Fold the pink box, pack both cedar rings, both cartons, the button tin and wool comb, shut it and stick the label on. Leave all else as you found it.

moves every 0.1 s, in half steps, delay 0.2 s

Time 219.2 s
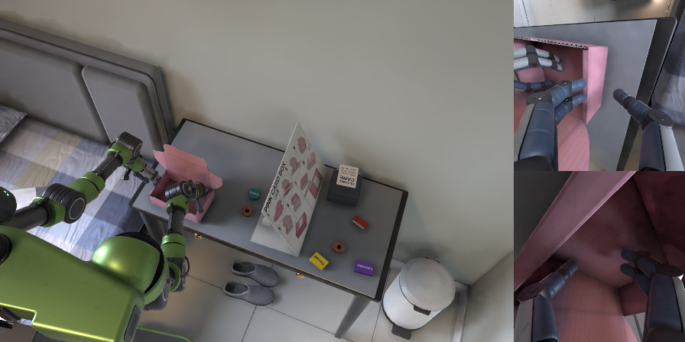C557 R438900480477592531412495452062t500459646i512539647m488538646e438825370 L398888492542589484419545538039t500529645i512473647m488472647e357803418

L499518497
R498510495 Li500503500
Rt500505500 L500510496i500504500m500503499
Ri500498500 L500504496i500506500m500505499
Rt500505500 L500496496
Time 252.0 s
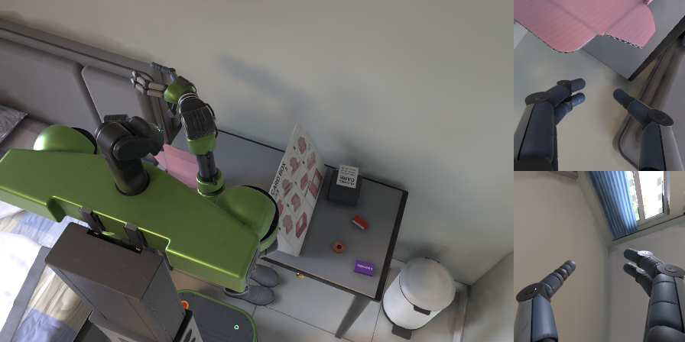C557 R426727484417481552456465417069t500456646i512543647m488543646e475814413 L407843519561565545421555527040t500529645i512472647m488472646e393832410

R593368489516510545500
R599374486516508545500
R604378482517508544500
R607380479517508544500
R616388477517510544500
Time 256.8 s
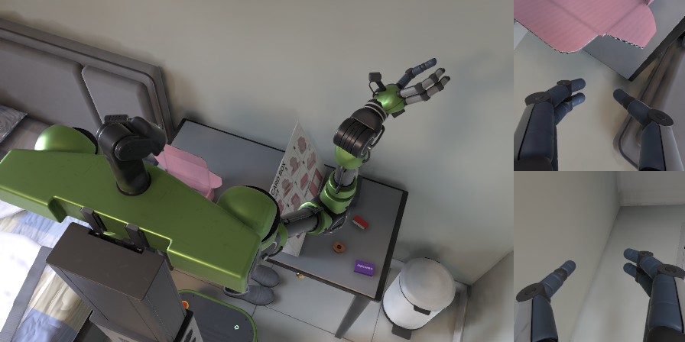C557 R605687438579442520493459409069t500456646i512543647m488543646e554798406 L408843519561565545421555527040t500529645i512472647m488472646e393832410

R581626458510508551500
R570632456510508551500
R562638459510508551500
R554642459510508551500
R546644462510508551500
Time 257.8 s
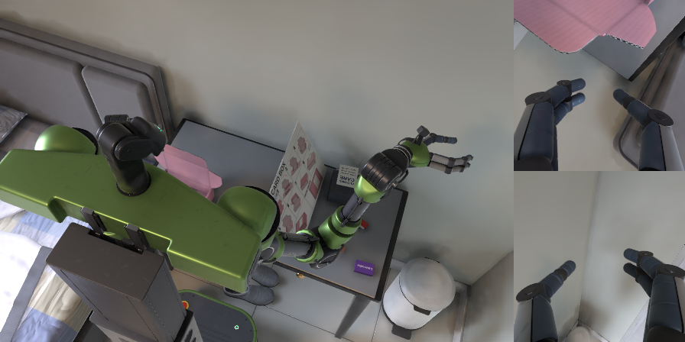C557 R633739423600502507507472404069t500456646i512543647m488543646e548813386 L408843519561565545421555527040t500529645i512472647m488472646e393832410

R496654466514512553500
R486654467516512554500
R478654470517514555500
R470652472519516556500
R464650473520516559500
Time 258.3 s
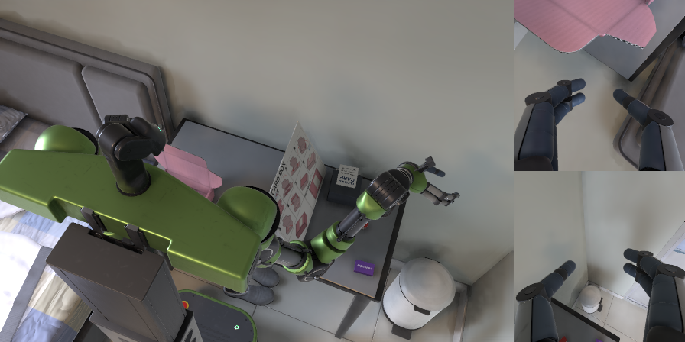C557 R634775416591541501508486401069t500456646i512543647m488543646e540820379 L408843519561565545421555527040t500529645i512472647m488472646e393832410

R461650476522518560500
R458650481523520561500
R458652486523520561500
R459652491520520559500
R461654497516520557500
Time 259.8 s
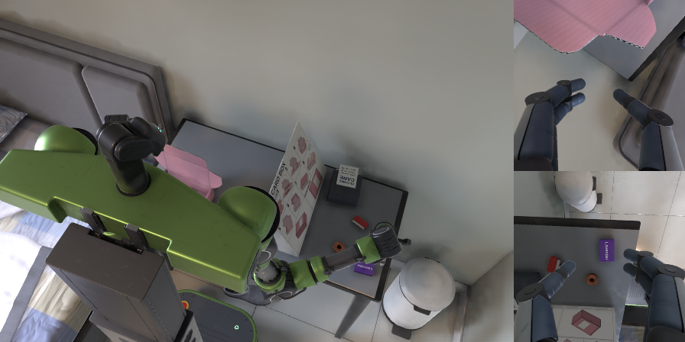C557 R609866409512599502475504403069t500456646i512543647m488543646e517830367 L408843519561565545421555527040t500529645i512472647m488472646e393832410

R488574498
hold
hold
hold
hold
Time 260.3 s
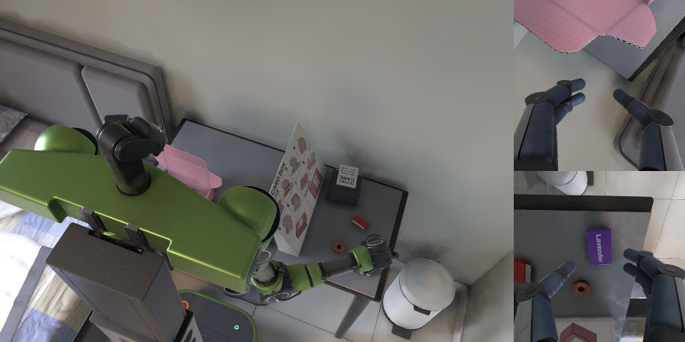C557 R603889408500600500473500404069t500456646i512543647m488543646e515831367 L408843519561565545421555527040t500529645i512472647m488472646e393832410

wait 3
R500498500
hold
hold
R504518497500502500500t500505500i500495500m500495500
R510538494500504500500
R511552492t500505500i500495500m500495500
R508552493t500505500i500495500m500495500
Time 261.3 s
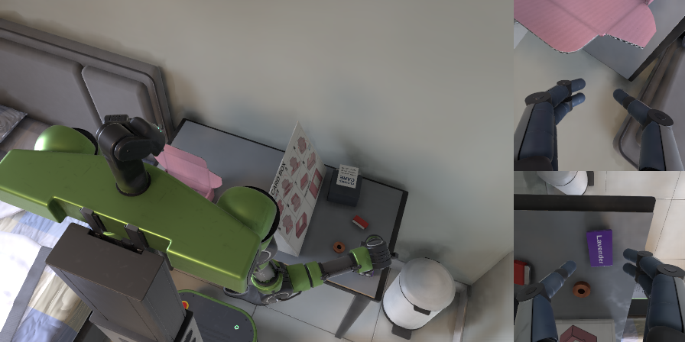C557 R603890408500600500473500404068t500457646i512542647m488542646e515831367 L408843519561565545421555527040t500529645i512472647m488472646e393832410

R503546495t500505500i500495500m500495500
R499540497t500505500i500495500m500495500
R498528499t500505500i500495500m500495500
Rt500505500i500495500m500495500
Rt500505500i500495500m500495500
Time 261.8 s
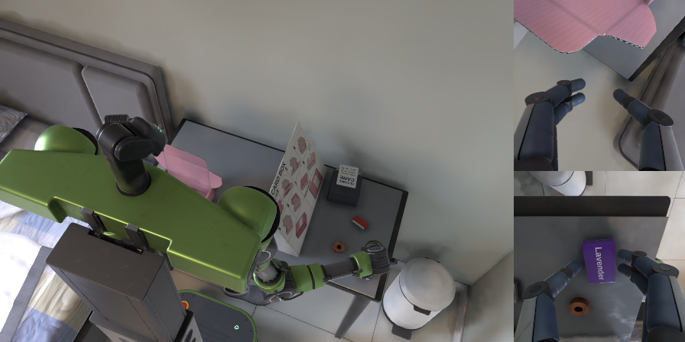C557 R604900407500600500471500404051t500466646i512534647m488534647e517830367 L408843519561565545421555527040t500529645i512472647m488472646e393832410

Rt500505500i500495500m500495500
Rt500502500i500495500m500495500
Rt500503499i500498499m500498499
Rt500508498i500495499m500495499
Rt500513496i500492498m500492498
Rt500513496i500491498
R500496500i500490498m500490498
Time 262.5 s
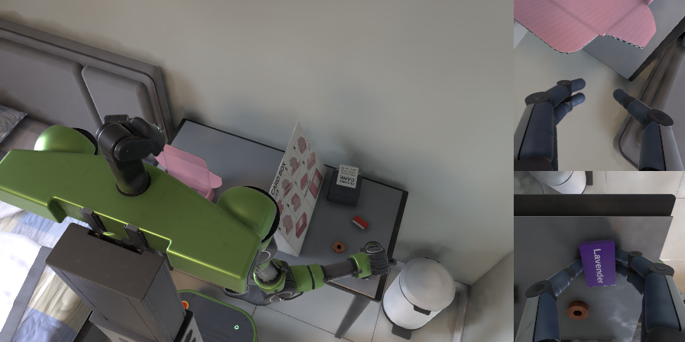C557 R604902407500600500471500404042t500470646i512529647m488529647e518830367 L408843519561565545421555527040t500529645i512472647m488472646e393832410

hold
R501494498
R499490497
R499482497
R498466499
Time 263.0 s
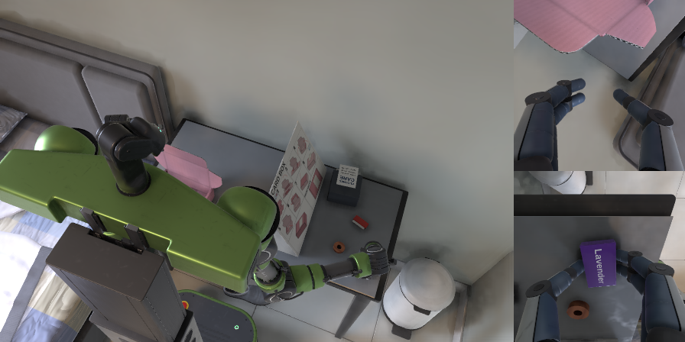C557 R604902407500600500471500404039t500472645i512529647m488529646e518830367 L408843519561565545421555527040t500529645i512472647m488472646e393832410

R498448499
R498434499
R498430499
R498448499
R498470499
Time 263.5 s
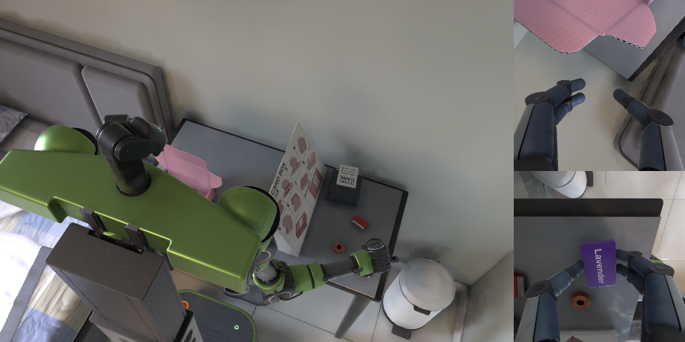C557 R604894407500600500471500404039t500472645i512529647m488529646e517830367 L408843519561565545421555527040t500529645i512472647m488472646e393832410

hold
hold
hold
hold
R518454517497488485500
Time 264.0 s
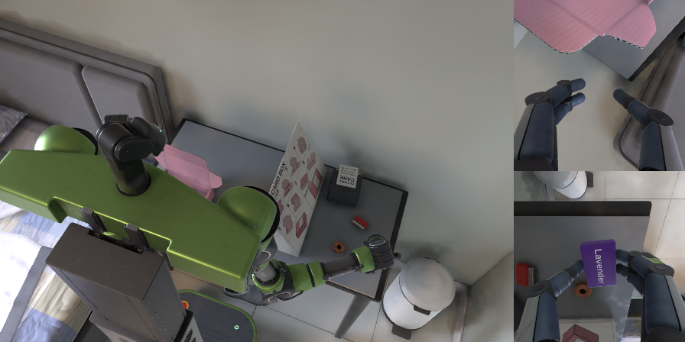C557 R604888407500600500471500404039t500472645i512529647m488529646e516830367 L408843519561565545421555527040t500529645i512472647m488472646e393832410

R538412535495476468500
R554374551493466455500
R559364555493464450500
R554358559491462450500
R547356560491460447500
R535356565489458446500
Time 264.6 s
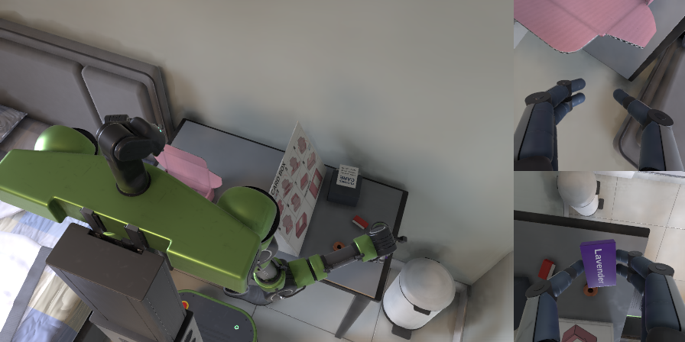C557 R612872414520598498486501401039t500472645i512529647m488529646e518830369 L408843519561565545421555527040t500529645i512472647m488472646e393832410

R525356566487458445500
R514356570485458444500
R507360570484458443500
R500364571484458443500
R494366572482458442500
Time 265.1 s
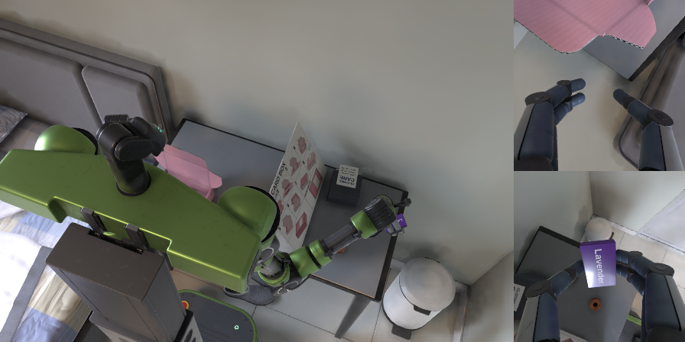C557 R621844427555584502514493401039t500472645i512529647m488529646e521829373 L408843519561565545421555527040t500529645i512472647m488472646e393832410

R490366572480460441500
R485364572480462441500
R482362570480464441500
R481360567481466439500t500510498i500489497
R481358563483468440500
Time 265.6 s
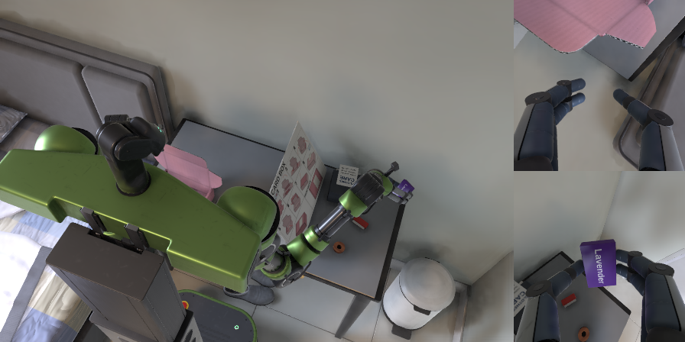C557 R621816442581557512534470411039t500472645i512529647m488529646e522827379 L408843519561565545421555527040t500529645i512472647m488472646e393832410

R482354558484472441500
R480350553486476442500
R478348547488480443500
R478344540491484445500
R473344536493486446500
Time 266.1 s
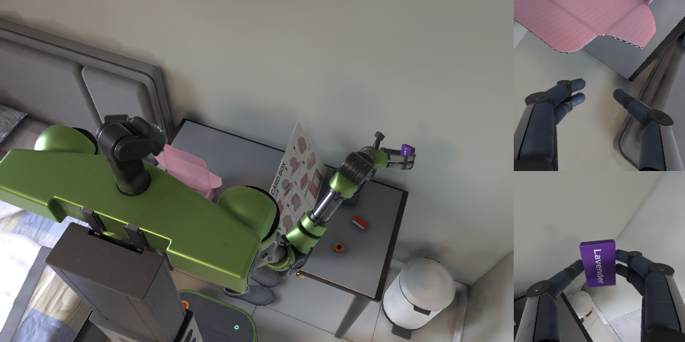C557 R618787455594523526535446423039t500471645i512528646m488528646e525825386 L408843519561565545421555527040t500529645i512472647m488472646e393832410

R472342530494488449500
R468344526496490450500
R464342519498492451500
R458344514499492452500
R456344510499494452500
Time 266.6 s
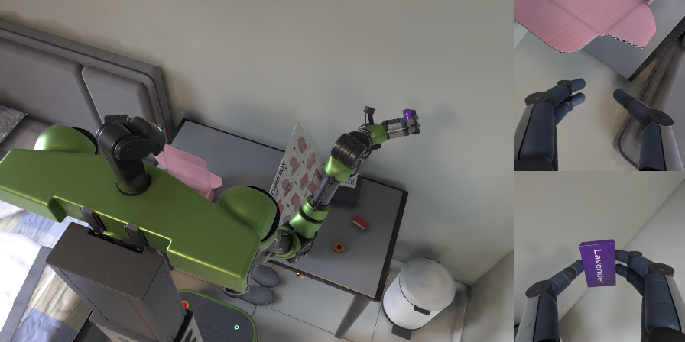C557 R613755463593490535519432430039t500471645i512528646m488528646e530820396 L408843519561565545421555527040t500529645i512472647m488472646e393832410

R452344508501496453500
R446346502501496453500
R437350497503498454500
R430352494503498454500
R426354493503498454500
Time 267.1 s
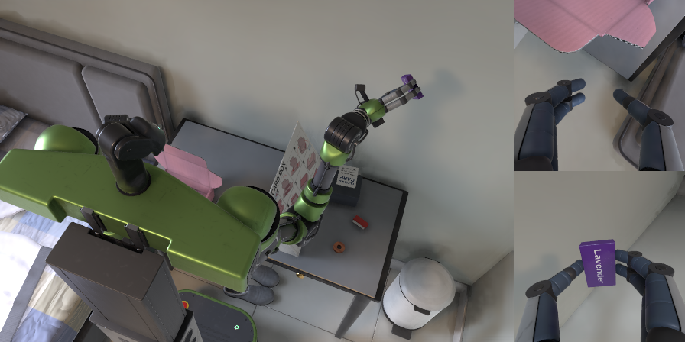C557 R604723466583460539499428430039t500471645i512528646m488528646e535812406 L408843519561565545421555527040t500529645i512472647m488472646e393832410

R422356491505498455500
R416360490504500456500
R411366487504500456500
R402370487504500456500
R396374486504498456500
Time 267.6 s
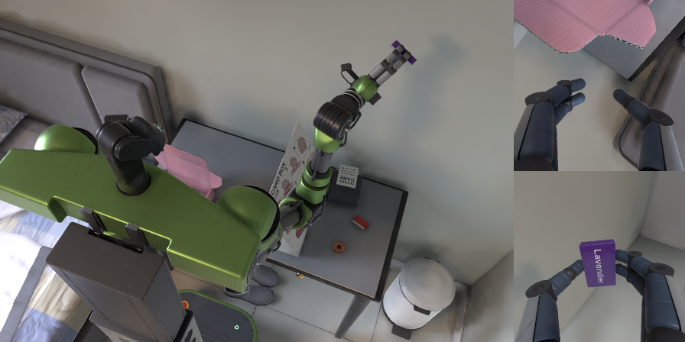C557 R589694465566436539478433429039t500471645i512528646m488528646e538802417 L408843519561565545421555527040t500529645i512472647m488472646e393832410

R391378486505498457500
R383386488505498457500
R377394491505496457500
R371402493503496458500
R368408496502494460500
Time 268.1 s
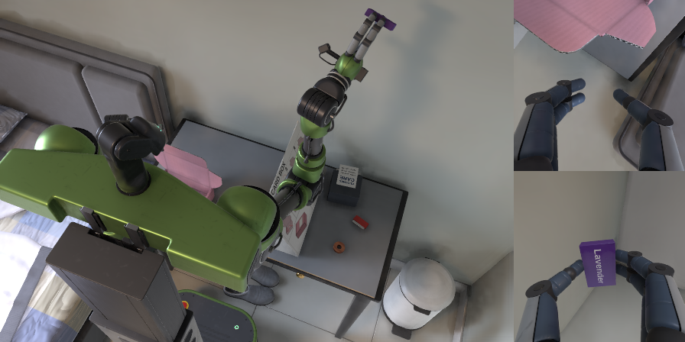C557 R568669463544419538460445427039t500471645i512528646m488528646e537790429 L408843519561565545421555527040t500529645i512472647m488472646e393832410

R361416499502494460500
R357426503501492462500
R352438507499490461500
R347446512498488462500
R345456515496488461500
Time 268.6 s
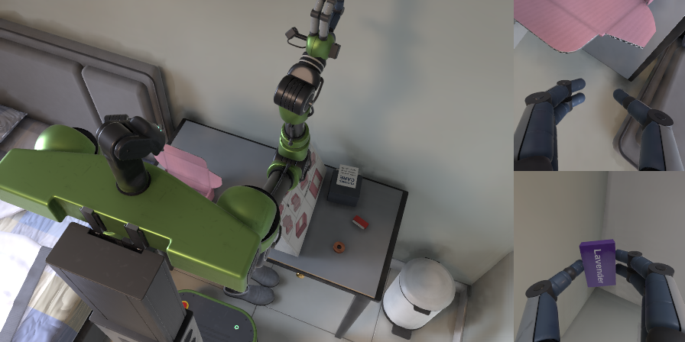C557 R544652463521410538450457425039t500471645i512528646m488528646e527778441 L408843519561565545421555527040t500529645i512472647m488472646e393832410

R352466516496488466500
R391478511496490475500
hold
hold
hold
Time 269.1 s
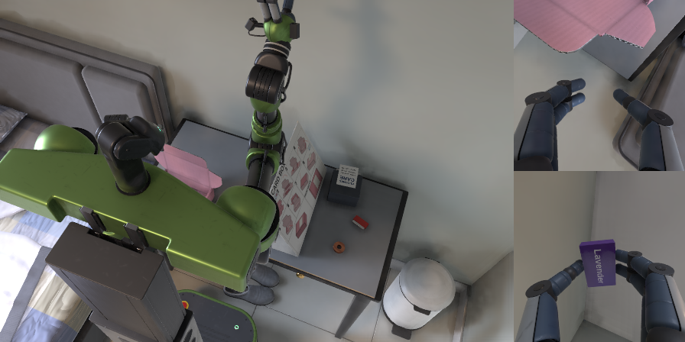C557 R513642467495409540446469422039t500471645i512528646m488528646e508771449 L408843519561565545421555527040t500529645i512472647m488472646e393832410

R503498495501500498500
hold
hold
hold
hold
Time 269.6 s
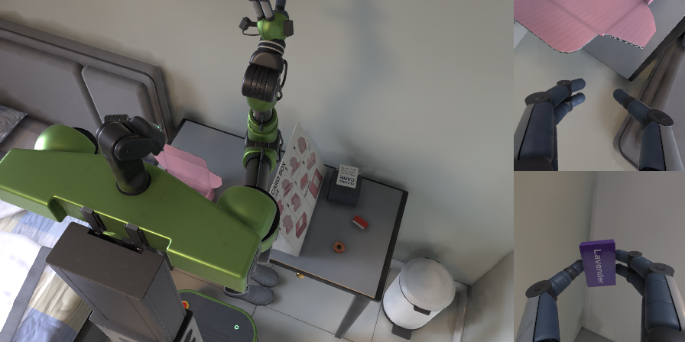C557 R508641467490409541446470421039t500471645i512528646m488528646e507770449 L408843519561565545421555527040t500529645i512472647m488472646e393832410

R502500496
R504500493
hold
hold
hold
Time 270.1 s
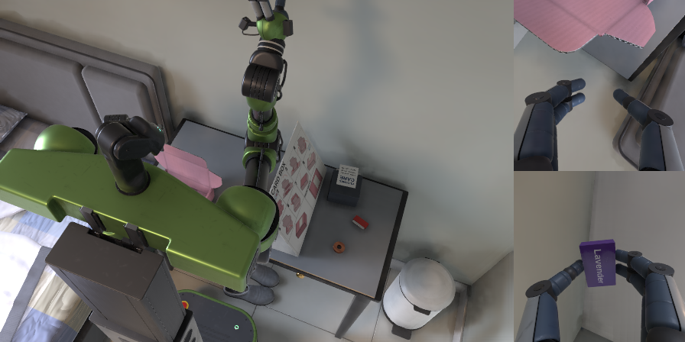C557 R508641467490409541446471421039t500471645i512528646m488528646e507770449 L408843519561565545421555527040t500529645i512472647m488472646e393832410

hold
R451498505497496489500
R403498515494490478500
R359500523491486470500i500491498m500490497
R342506525489486466500
R341516527488486464500
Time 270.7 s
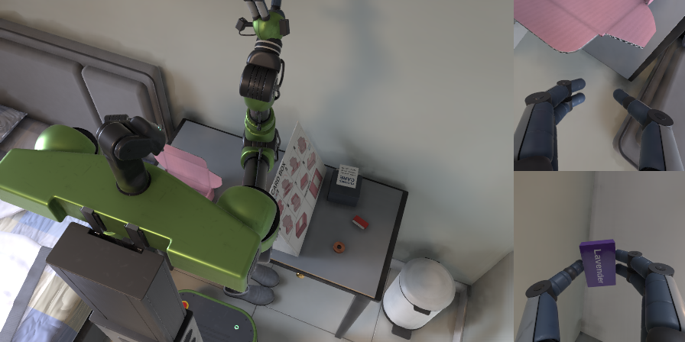C557 R503641468485410542447472420039t500471645i512528646m488528646e503770450 L408843519561565545421555527040t500529645i512472647m488472646e393832410

R346528527486486463500
R350540527486488463500
R355548527486488463500
R357560526485488462500
R363570525483490461500
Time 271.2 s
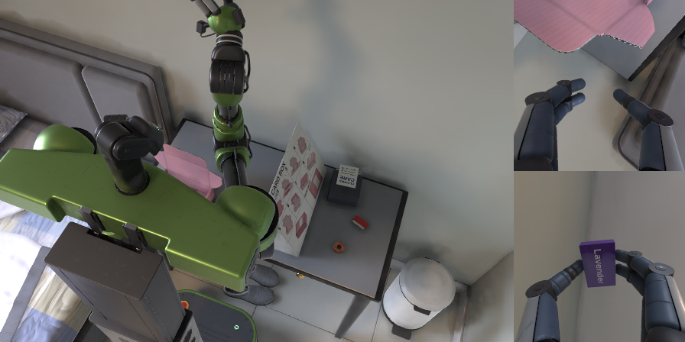C557 R471645474461421546448478417039t500471645i512528646m488528646e481770449 L407843519561565545421555527040t500529645i512472647m488472646e393832410

R367580525483490461500
R372588525481492460500
R380598523481492460500
R388606521481494460500
R397616521482494458500
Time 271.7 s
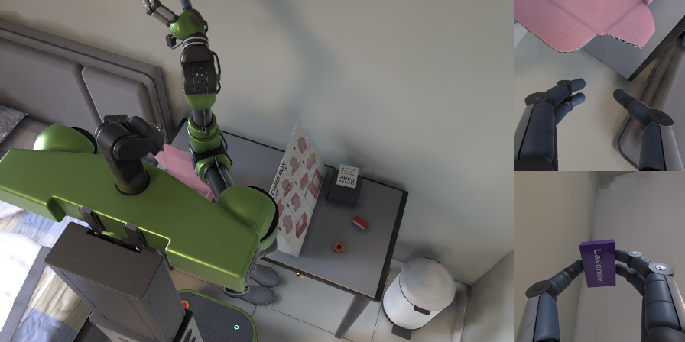C557 R442660481438440551449482416039t500471645i512528646m488528646e466776442 L407843519561565545421555527040t500529645i512472647m488472646e393832410

R403622519482494458500
R411628517480496457500
R419632515480496457500
R429638513480496457500
R437644511480496457500
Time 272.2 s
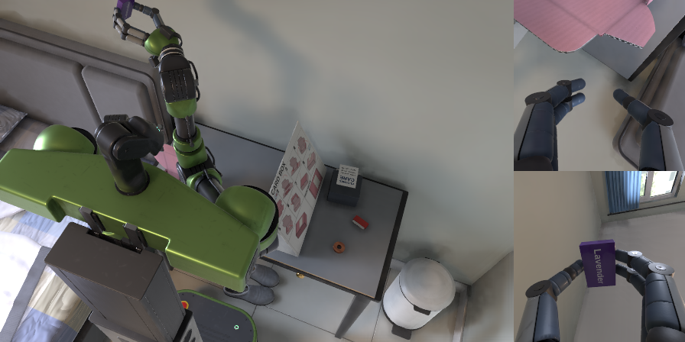C557 R423681485424464554447485416039t500471645i512528646m488528646e458786433 L407843519561565545421555527040t500529645i512472647m488472646e393832410

R445648509481498455500
R450650507481498455500
R461654504481498455500
R473656499481498455500
R482656495481498455500
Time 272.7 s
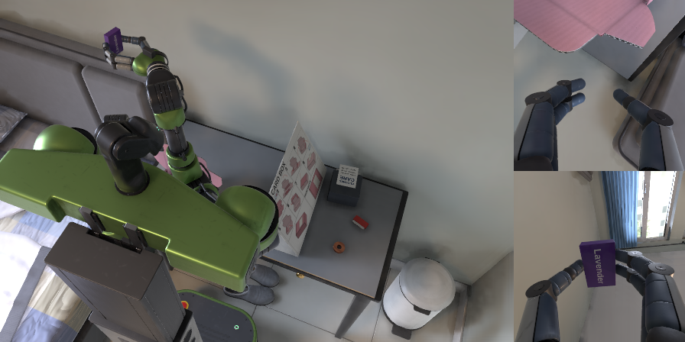C557 R407714489417498555445491417039t500471645i512528646m488528646e456796424 L407843519561565545421555527040t500529645i512472647m488472646e393832410

R488658493479498454500
R498658492480498453500
R507658488480498453500
R517656486480498453500
R522656485480498453500
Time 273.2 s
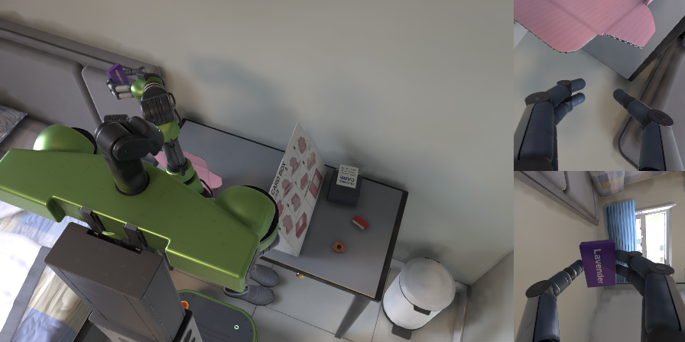C557 R403746489420531552445497417039t500471645i512528646m488528646e459806415 L407843519561565545421555527040t500529645i512472647m488472646e393832410

R532654483480498453500
R540654481481498451500
R549652481481498451500
R554650484481498451500
R559648489481498451500
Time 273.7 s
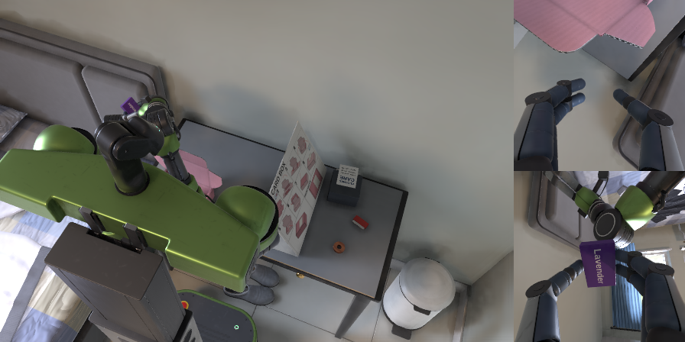C557 R408779486435562545446504416039t500471645i512528646m488528646e464815406 L407843519561565545421555527040t500529645i512472647m488472646e393832410

R559648492481498451500
R560648494480496453500
R559650496480496457500
R556652494478498461500
R551654490478498465500
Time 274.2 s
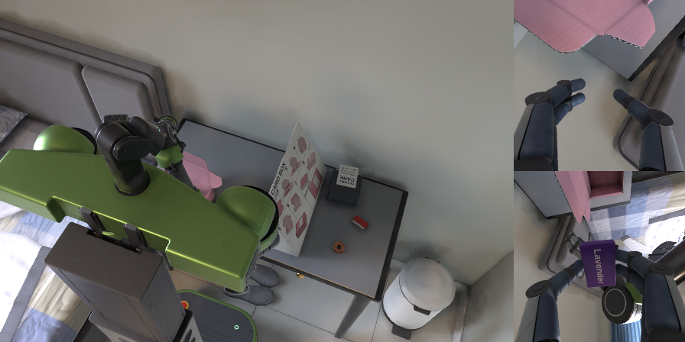C557 R420810484460585534450511414039t500471645i512528646m488528646e471822397 L407843519561565545421555527040t500529645i512472647m488472646e393832410

R550652484477498467500
R548652479476496469500
R549652470476496473500
R550650464475496475500
R551650457476498478500
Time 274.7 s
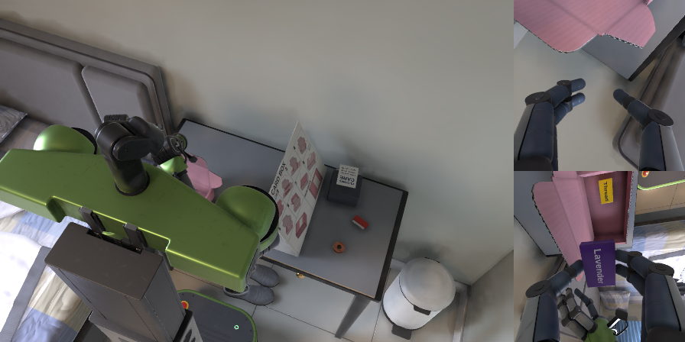C557 R430841482482596519455509411039t500471645i512528646m488528646e476826391 L407843519561565545421555527040t500529645i512472647m488472646e393832410

R548646458478498478500
R539638467482498483500
R524622477488498489500
R514584487
R507546492
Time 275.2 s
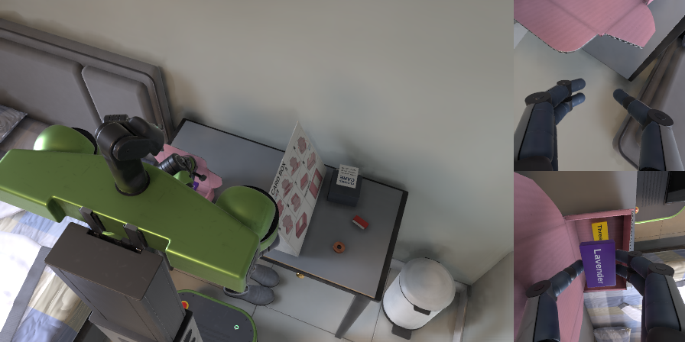C557 R440871475497600503457501409039t500471645i512528646m488528646e480828386 L408843519561565545421555527040t500529645i512472647m488472646e393832410

hold
hold
hold
hold
hold
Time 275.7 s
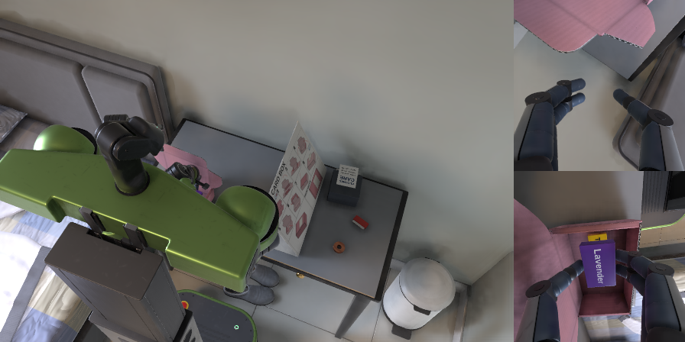C557 R442882474500600500458500409039t500471645i512528646m488528646e481828385 L407843519561565545421555527040t500529645i512472647m488472646e393832410

hold
R500496500
hold
hold
R500498500
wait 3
R503528499
R502556501
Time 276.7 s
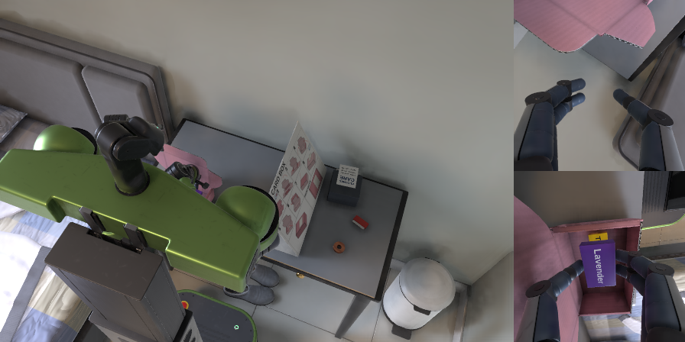C557 R442882474500600500458500409039t500471645i512528646m488528646e481828385 L407843519561565545421555527040t500529645i512472647m488472646e393832410

R502572501
R502568501
R501556498
R502542496
R502526496
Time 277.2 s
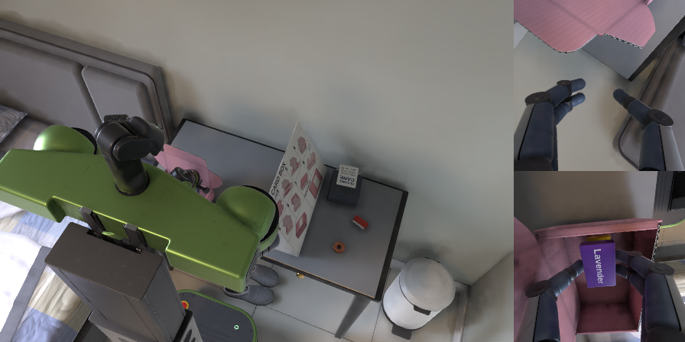C557 R442892475500600500458500409039t500471645i512528646m488528646e481828386 L407843519561565545421555527040t500529645i512472647m488472646e393832410

hold
hold
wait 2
Rt500506499i500495499m500495499
Rt500501500i500499500m500499500
Rt500499500i500502500m500501500
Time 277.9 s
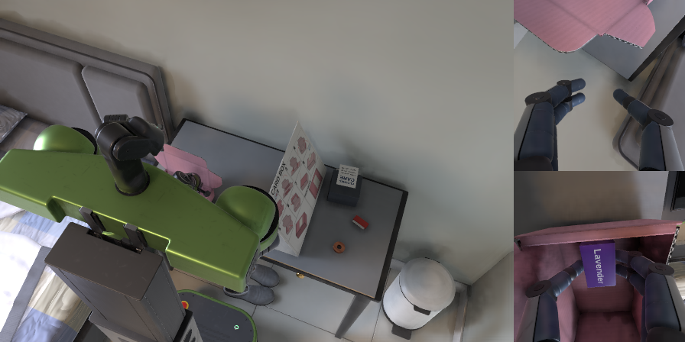C557 R442897475500600500458500409040t500471645i512528646m488528646e480828386 L407843519561565545421555527040t500529645i512472647m488472646e393832410

Rt500497500i500503500m500503500
Rt500497500i500503500m500503500
hold
hold
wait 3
R501486498
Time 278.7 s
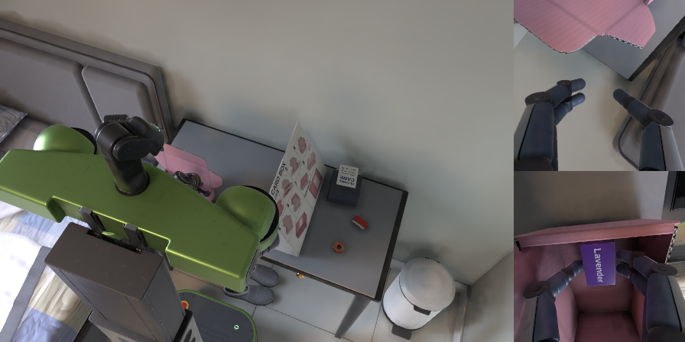C557 R442897475500600500458500409047t500467645i512532646m488532646e480828386 L407843519561565545421555527040t500529645i512472647m488472646e393832410

R501462498
R501428498
R501396498
R501398498t500499500
R501430498i500501500
Rm500501500
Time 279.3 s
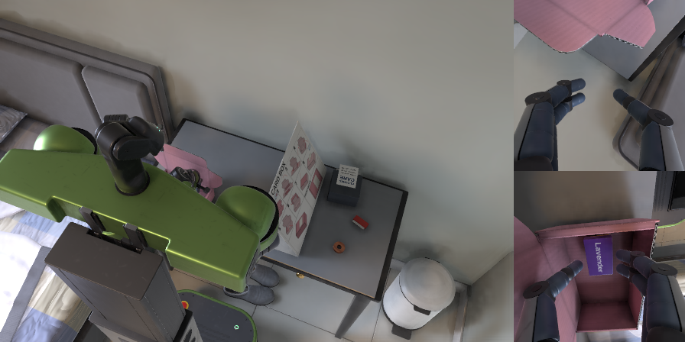C557 R442888475500600500458500409047t500467645i512532646m488532646e481828385 L407843519561565545421555527040t500529645i512472647m488472646e393832410

R501488498
hold
hold
R521466479502502501500t500495500i500504500m500504500 L500478496506500501500
R546436459502508501500t500487500i500512500m500512500 L500456496512500500500
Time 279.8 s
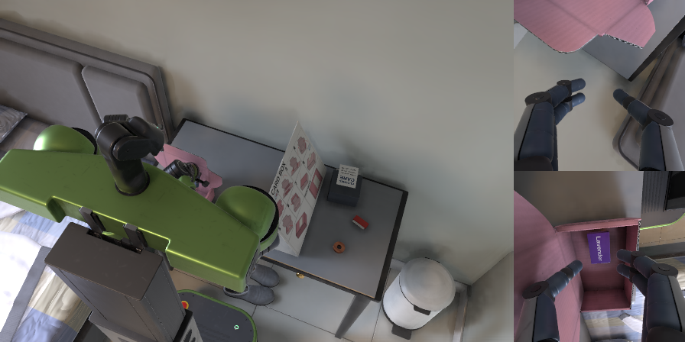C557 R442879475500600500458500409049t500466645i512533646m488533646e481828386 L407843519561565545421555527040t500529645i512472647m488472646e393832410

R582432442504520502500 L501440494516500500500
R614452438504530502500 L502432492518500501500
R639480447502540501500m500504500 L502432492518500501500
R652500461499548502500 L502432492518500501500
R655516480498552499500i500501500 L499432493518500501500
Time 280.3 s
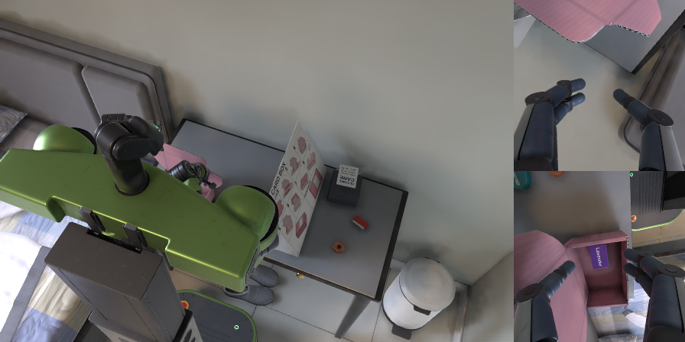C557 R452870468499600502451501413071t500455645i512543646m488543646e487831378 L407836519561562549421553531040t500529645i512472647m488472646e393832410

R653532496496554498500 L498432495518500501500
R641554509496550498500 L498432495518500501500
R621574517496544498500 L500432496518500501500
R584588514497530496500 L501432494520500502500
R545590509 L500436491518500501500
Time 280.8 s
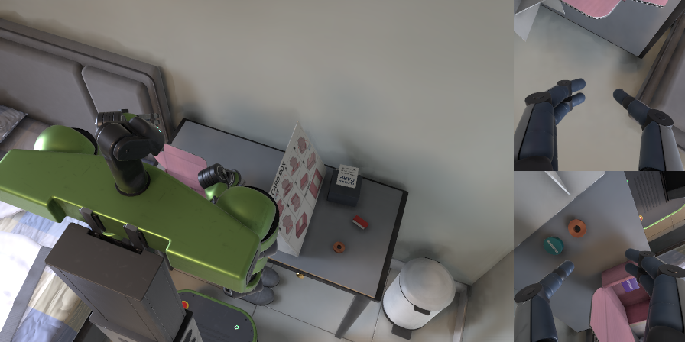C557 R479873464498600501427500432074t500454645i512545646m488545646e494832370 L407824518560557556420548536040t500529645i512472647m488472646e393832410

R517566502 L500454491513500501500
R504536500501502498500
R501512498 L500488496
hold
L501498498
